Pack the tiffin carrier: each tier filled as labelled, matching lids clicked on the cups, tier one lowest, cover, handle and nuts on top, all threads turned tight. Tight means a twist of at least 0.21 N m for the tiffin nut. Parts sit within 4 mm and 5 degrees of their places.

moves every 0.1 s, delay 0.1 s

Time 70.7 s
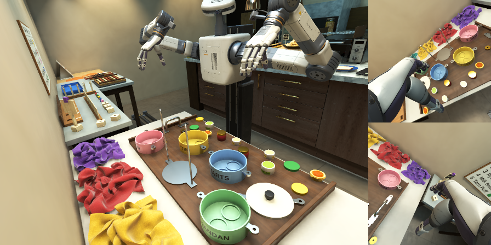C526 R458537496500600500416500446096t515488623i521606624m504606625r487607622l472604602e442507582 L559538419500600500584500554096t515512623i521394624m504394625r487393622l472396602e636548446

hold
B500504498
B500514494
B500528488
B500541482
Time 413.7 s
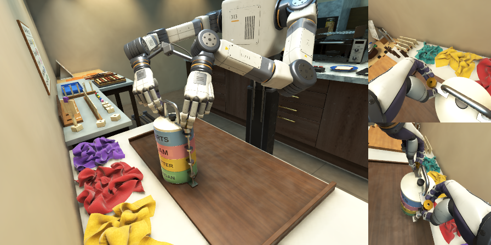C526 R473559404528596499497500400028t515526624i523569625m506568625r490541564l479539558e467509510 L497559370473596500503501600028t515474625i524431626m507432625r490460563l478461557e587546405

hold
Rt500504500i500493500m500495500r500500502l500500501 Lt500494500i500506500r500500503l500500502
R500500500500502500500i500491500 L500500499501502500500
R499500500500507500500i500499500m500499499 L500500498501508500500t500494500i500502500
R500501501500519500500t500499500i500500499m500498499e493486510 L500500498501522500500t500498499i499504499m500501500
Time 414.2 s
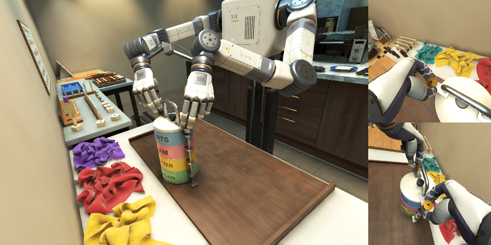C526 R473558403528596499495500400022t515528624i524565626m506566626r490541566l478539559e467509510 L497559370473596501505500600023t515471625i524434626m507432625r491460566l478461559e587546405

R500501503500530500500t501506499i499497499m500496499r500500499e491482514 L500500498500535500500t501492498i499506499m500504499r500500499l501500499
R502500502500535500500t501512497i499492498m500493498r500500497l501500498e494492512 L500500497500542501500t501487496i499509498m500507498r500500497l501500497e528492483
R502500502500537500500t501515496i499490498m500492497e498506506 L500500497500545501500t501484495i499510497m499508497
R502500501500540500500m500491497r500500497l501501497 L500499497500548501500i499508497r500500497
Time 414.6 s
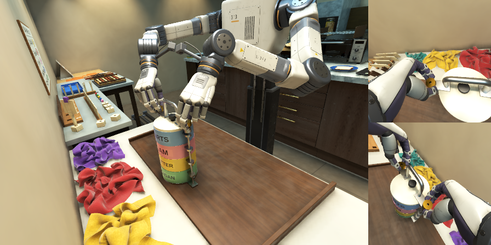C526 R473559404525596489458500409021t514530624i524565625m506565625r490541564l479539558e465505514 L497559369477596514549499587019t516469624i524436626m507433625r491460565l479461558e595545400

R502499501500544500500t502514496r500500497 L499499497500552500500t499484495m500508498r500500497l501500498
R503499501500548500500l501500498 L498499496500555501500l501500498
R503500501500548500500t503514496r500500497l500500498 L498499496500555501500r499500497l500500498
R503500500500546500500l500500498 L498499497500553501500m500507497r499500497l500500498
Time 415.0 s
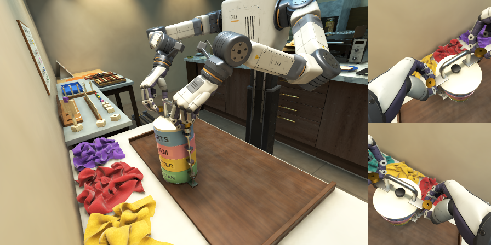C526 R473559404515596477415500448020t514530624i524565625m507564625r490541561l479540555e466507511 L497559369491596526593499536018t517469624i524437625m506434625r491460561l480461555e597538395

R502499500500541500500 L497499498500549501500
R501499500500531500500r500501497l500501498e517499473 L497499499501537501500i498507498r500499497l500499498
R500499500501518500500 L498499500500521500500
L499499501500508500500
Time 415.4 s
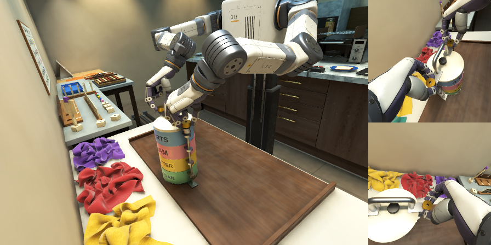C526 R474559404502596472400500494020t515529624i524564625m507563625r490541558l479541553e473508500 L496559368506596527598500479018t517469624i524437625m507434625r490460558l479460553e582526395

Rr500501498l500501498 L500499501t498484495r500499499l500499498
hold
hold
Lr500499499
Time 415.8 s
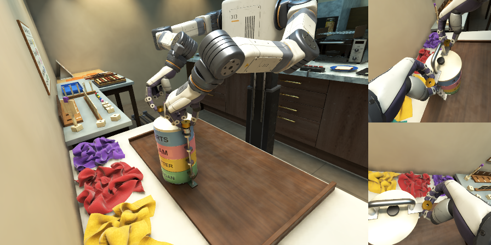C526 R474559404501596473400500497020t515529624i524564625m507563625r490542556l478542551e475507498 L497559369507596527597500475018t516469624i524437625m507434625r490459557l478459551e579523396

R500500500500499500500t502509498i499496499m500496499 L500499500500499500500t499491497i500504499m500504498
R500500499500498500500t500501500i500499500m500499500 L500499499500497500500t500499500i500501500m500501500r500501500
R500500499500491500500t500498500i500502500m500502500 L500499498500489500500t500502500i500498500m500498500r500501501
R499500499500479500500t500496500i500504500m500504500 L500499498500475500500t500504500i499496500m500496500
R498500499500468500500 L502500499500462500500
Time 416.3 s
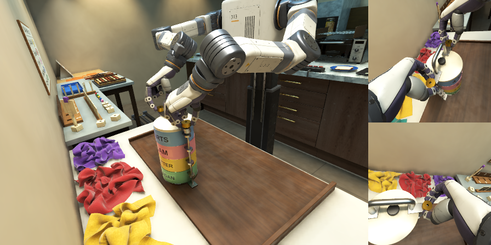C526 R474559404502596473400500493022t514527625i524565626m507564626r490542556l478542551e474507499 L496558368505596527598500481021t516471625i524436625m507433625r490459557l478459551e581525395

R498500500500460500500e481498532 L503500501500453500500i500498500m500499500
R498500500499456500500t500500499m500502500r500499502l500499501 L503500503500448500500m500502500
R498500500499454499500t500501500r500499504l500499503 L502500504500446500500
R498501500500454499500l501497504e491497518 L501500504501446500500t500501500r500500501l500501501
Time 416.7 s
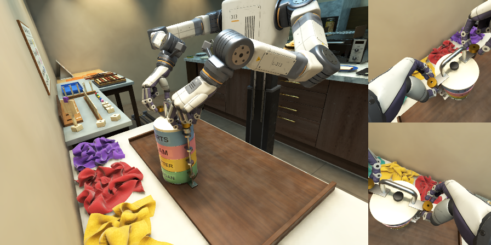C526 R474558403514596477416500446028t515524624i524568626m507567626r490542556l478542551e467507509 L497559368490596525593500538027t516473624i524432625m507431625r490459557l478459551e597536394

R497500499500458500500r500499507l501498506 L500500502501450501500
R497499498499461500500l500499504e499500501 L501500501500452500500l500500501
R499500498499463499500l500500503 L501500502500456500500
R499500498499465499500r500500502l500500502 L500500503500458500500r500500502l501501503
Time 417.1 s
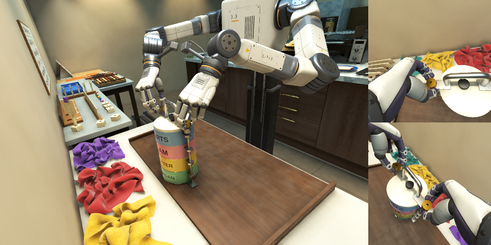C526 R473559404525596489459501409028t515525624i524568626m507569626r491540563l479539557e465507514 L497558369476596513548500588027t516474624i524432625m507432625r490459558l478460552e597542398

R499500498499472500500r499500502 L499500502500467500500
R500500499499484500500l500500502 L499500501500481499500r499499504
Ll500500502
Lr500500502l500500502
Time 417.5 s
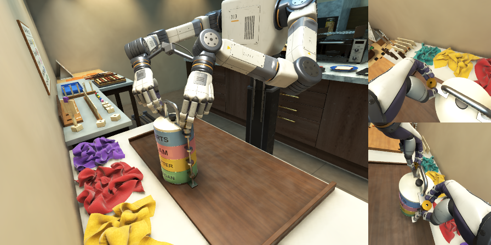C526 R473558403528596498495500400028t515525624i524568626m507569626r490540566l478539559e468511510 L496558369472596501505500600027t516474624i524432625m507432625r490459560l479461555e589544402

Lr500500502
Rl501500500 Ll500500502
R499501500 Lr500501501
Lr500501501
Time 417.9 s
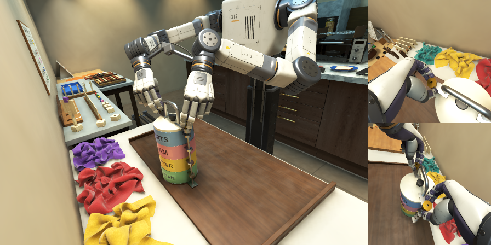C526 R473558403528596498495499400028t515525624i524568626m507569626r490540566l478539560e468511510 L497558369472596501505500600027t516474624i524432626m507432625r490459563l478461557e588544402

R500501500
hold
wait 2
R500500500501501501500t500505500i500494500m500494500 L500500499500501500500t499495500i500506500m500505500r500500502l501501502
R501500501501504501500 L500500499500505500500
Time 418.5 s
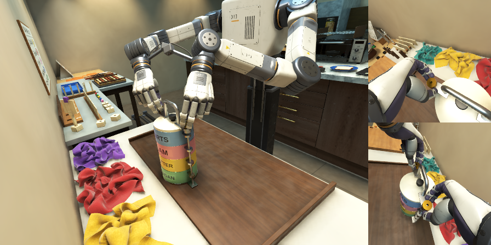C526 R473559403528596498495499400028t515525624i524568626m507569626r490540566l479539560e468511510 L497558369473596501505500600027t516474624i524432626m507432625r490460564l478460558e588544402

R501500502501516501500t500505500i500494500m500494500 L500500498501519500500i500503500m500499500
R501500502500528500500t501502499i499498499m500499499 L500501499501534500500t500498499i499502499m500501499
R502500503500536500500t502507498i499496499m499496498r500500499l500500499e493492513 L501500498500543500500t501492497i499504498m500505498r500500499l500499499
R502500502500539500500t502513497i498493498m499493497r500500497l500500497e498505507 L501500498500546501500t501486496i499507498m499508498r500500497l501500497
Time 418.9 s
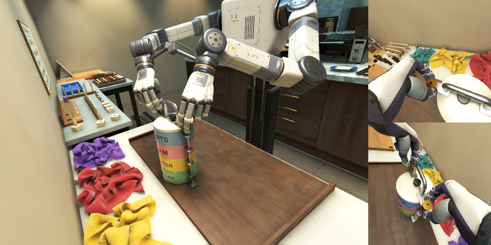C526 R473559404526596494476500403022t514527625i524565626m507565626r490540566l479539560e466508513 L496559369474596508527499596022t515471625i524436626m507433625r490460566l479461560e593543400

R501500502500541500500t502516495i498490497m499490496l501500497 L500500497500548501500t501484496i499509498
R501500502500543500500t502515496r500500497 L499499497500551501500t500485496r500500497l501500497
R501500502500545500500r500500497l501501497 L499499497500553501500m500507498r500500497l501500497
R501500501499546500500t501514496 L498500498500553501500t499486496
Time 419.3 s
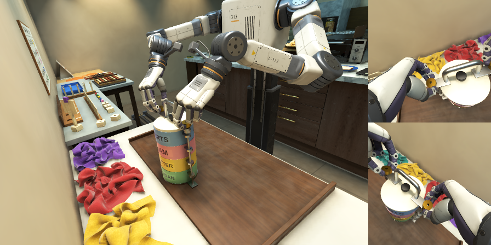C526 R474559404519596481430500429020t515530624i524564626m506565626r490540563l479539557e466510513 L497559369484596522580499561019t516470624i524436626m506435625r490460563l479461557e599539395

R501500501499544500500r500500497 L498500499500552501500r500500497l500500498
R501499500500540500500t500513496i499492498m500492497r500501497l500500498 L498500499500548500500r500500497l500500498
R501499500501534500500t500510497i499494498m500494498l500500498e519499471 L498500500500541500500
R501499500501522500500t500511497r500501497l500500498 L498499500500526500500r500499498l500499498
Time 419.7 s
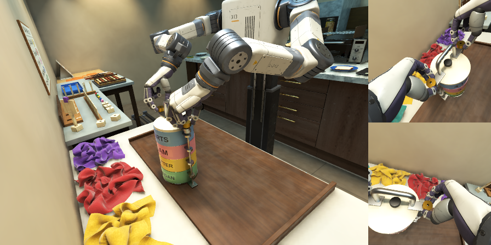C526 R474559404506596473402500479020t515529624i524563625m506564625r490540560l479540554e472512503 L497559368501596528600500496019t516470624i524436626m506435625r490460560l479461554e587529394

R500499501500510500500l500501498
Rr500501498
L500500500500500500500t499485495r499499499l500499499
Rt502513496i499494498m500493497r500501499l500501499 Lt498490497i499505498m500504498
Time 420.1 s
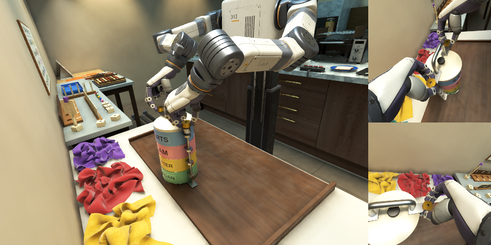C526 R474559404501596472400500499020t514528624i524563625m506564625r490541557l478541552e476511498 L496559368507596527597500474019t516470624i524437626m506435625r490459558l479460552e579522396

Rt502515496i499493498m500492497r500501499 Lr500499499l500499499
R500500500500499501500t501507498i500497499m500496498 L500499500500499500500t499495499i499503499m500502499
R500499500500498501500t499500500i499500500m499500500r500499500l500499501 L501499500500497500500t501500500i500501500m500501500r500500501l500501501
R500499500500490500500t500498500i500502500m500502500r500499501 L501499499500488500500t500502500i500498500m500498500r500501501l500501501
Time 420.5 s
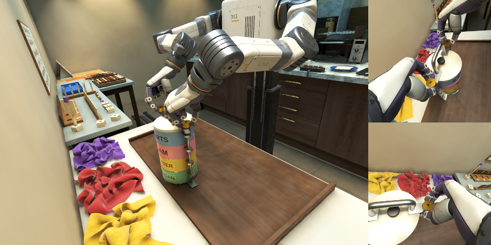C526 R474559404500596472400500499020t514528624i524563625m507564625r490542556l478542551e476511498 L496559368507596527597500474020t515470624i524436625m506435625r490458557l478459551e579522396

R499499500500477500500t500497500i500504500m500504500 L502500499500474500500t500504500i500496500m500496500
R499500500500466500500t500498500i500503500e481497529 L503500500500460500500t500503500m500497500
R498500501500459500500 L504500502500452500500e543536499
R498500500500455499500i500501500r500500501l501500501 L503500503500447500500m500501500e532535506
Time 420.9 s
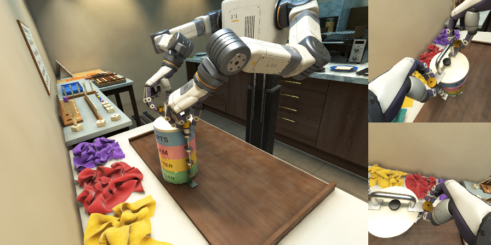C526 R474559403507596474404499473027t514525624i524567625m506568625r490541557l478541552e472511504 L497559368499596527600500504027t515474624i524432626m506431625r490459558l478460552e589530394

R498500500500453499500i500501500r500499504 L502500503501445500500m500501500
R498500499500454499500t501500500l501498503e491496518 L501499502501446500500
R497500498500455500500r500499503 L501499502500448500500
R498499498499459500500r500500502l501498503 L500500502500451500500i500501500
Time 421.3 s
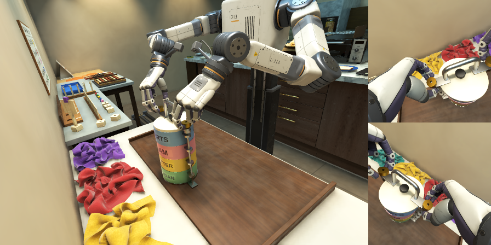C526 R474559404521596484436501423029t514525624i524568625m506568625r490540560l479540553e466510514 L497559369482596520572499569028t516475624i524431626m506431625r490459558l478460552e599541397

R499499498499462499500t500501500r500500502l500500502 L500500502500455500500
R499499498499465499500r500500502l500500502 L499500502500458500500
R499500498499474500500r500500502l500500502e507506487 L499500502500469499500i500499500r500500502l501500502
R500500499499486500500r500500502 L499501501500484499500r500501503l501502503
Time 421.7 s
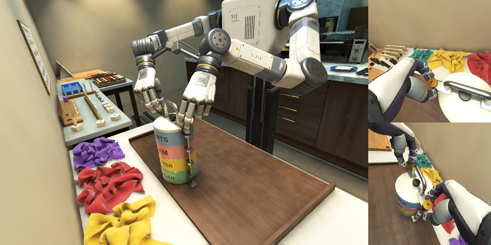C526 R473559404527596496483501401028t515525624i524568625m506568625r490540563l479539556e467512512 L497558369472596505519500598028t516475624i524432626m506432625r490459558l478460552e591545402

Rr500500502l500500502 L500500500r500500502
Lr500500502l501501503
Rr500500501 Lr500500502
Li500501500l500499504
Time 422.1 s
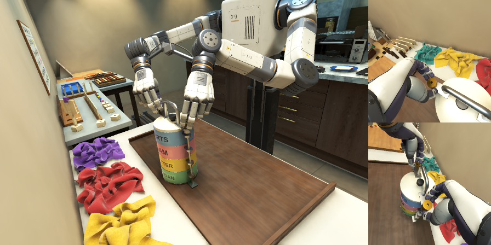C526 R473559404528596499495500400028t515525624i524568625m506568625r490540565l478539558e468512510 L497558369472596501505500600028t516475624i524431626m506432625r490460561l479462555e588545404

Rt500501500i500499500m500498500r500500501l501500501 Lt499499500i500502500m500501500r500500505
R500500500500501500500t500505500i500495500m500495500 Lt499495500i500506500m500505500
R500500500500502500500m500495500 L500500500500502500500
R500500500501511500500t500505500i500497500m500497500 L500500499500513500500t500495500i499506500m500502500l500500501
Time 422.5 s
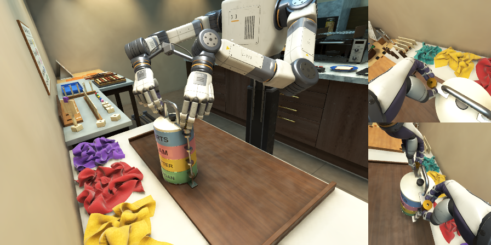C526 R473559404528596499495500400025t515527624i524567625m506567626r490540566l479539559e468512510 L497558369473596502505500600026t515474624i524433626m506433625r490460565l479461559e588545404

R501501502501525501500t500503499m500498499 L500501499500530500500t500499499i499502499m500501499
R501501503500536501500t501509498i499496499m500495498r500500498l500501499e492493514 L500501498500542500500t501493498i499504498m500504498r500500499l500500499
R502500502499540500500t502514496i499492498m500493497r500500497l500500497e497507510 L500500498500548500500t501487496i499507497m500507497r500500497l501500497
R502500501499542499500t503514496i499490497m500493497l501500497 L500499498500550500500t500484495i499509497m500508497
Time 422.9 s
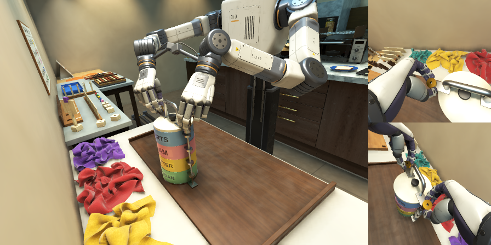C526 R473559404525596492467501405021t514530624i524566626m506565625r490540566l479539559e466510514 L496559369475596510538500593022t516472624i524435626m506434625r490460566l478461560e594544400

R502500501500545500500t503515496i499489497m499492497r500500497l501500497 L499499498501553501500i499509498r500500497l501499497
R503499500500547500500i498490497r500500497l501501497 L498499498501555501500r500500497
R503499500500547500500m500494498 L498499498501556501500t500486496l500500498
R503499499500546500500t504515495r500500497l500500498e518501467 L498499499500555501500r500500497l500500498
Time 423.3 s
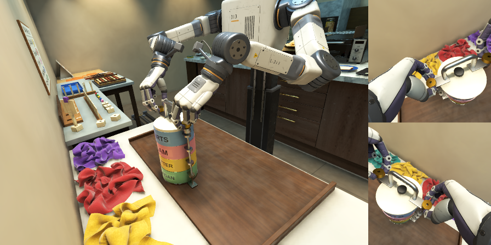C526 R473559404517596479421500439018t513530624i524564626m506562624r491540562l480539556e467513512 L497559368488596524588499548020t515470624i524436625m507435625r490460562l479460556e597538395

R502500499500542501500r500500497l500500498 L497499499500550501500
R502499499500535501500e520497467 L498499500500541501500r500500497l500499498
R502499499500523500500 L499499501500527501500
Rt505516495r499501498l500501499
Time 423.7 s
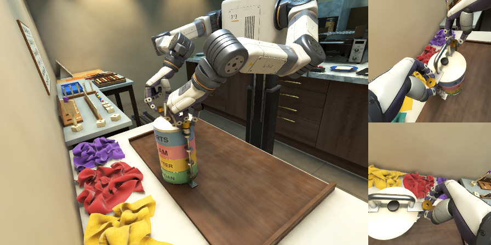C526 R474559404502596472400500490018t513530624i524564625m506562625r491540559l479540553e474513500 L496559368505596527599499483020t515470624i524436625m507435625r491460559l479460554e582525395

Lr499499498l500499498
hold
Rr500501499l500501499
Rt503508498i499495499m500497499 L500499500500499500500t501493498i499504499m500504499
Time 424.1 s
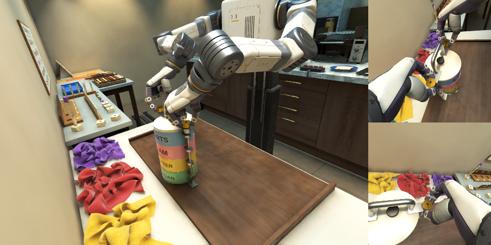C526 R474559404500596472400500499018t513530624i524564625m506562625r490541557l479541552e476513498 L496559368507596526596500473019t514470624i524437625m507435625r490459557l478459551e578522396

R501499498501498500500t499500500i500499500m500499500r500500501l500500501 L500499500500497500500t501500500i500499500m500501500r501501501l500501501
R500499497501490500500t500498500i500502500m500502500r500499501l500499501 L501499499500488500500t500502500i500498500m500498500
R499499497500478499500t500496500i500504500m500504500 L502499499500474500500t500503500i500496500m500496500
R499499499500467499500 L503500499500461500500i500497500
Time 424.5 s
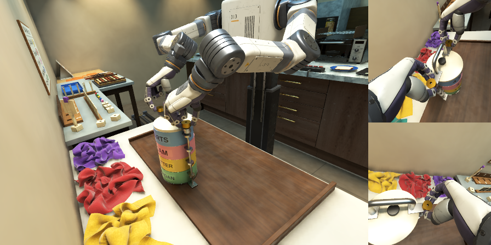C526 R473559403502596473400499491022t512528624i524566626m506564625r490540558l478541552e476513498 L496558368505596527599500483023t515473624i524435625m507433625r491460558l478459552e580524396

R499500500500459499500e480497532 L504500501500453500500t500501500m500498500e542537500
R498500500500455499500 L503500502500448500500m500501500e531537508
R497500500500453499500t500501500 L502500503501444500500
R497500500500453500500e490496519 L501499503501444501500
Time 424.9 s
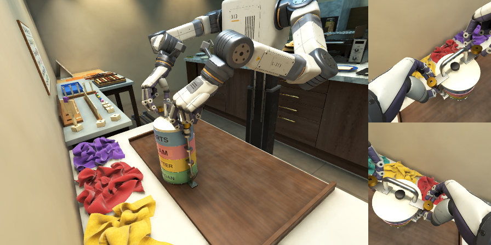C526 R474559403516596479419501441027t513526624i524569626m506567625r490540558l478540552e468512509 L497559368489596524589499545027t514474624i524432626m507431625r491460558l478460552e595538396

R497500499500456500500e494493511 L501499502500447501500
R498499498499459499500 L501500502500451500500
R499500497499462499500 L501500502500454499500
R499500497499464500500 L499500502500457499500
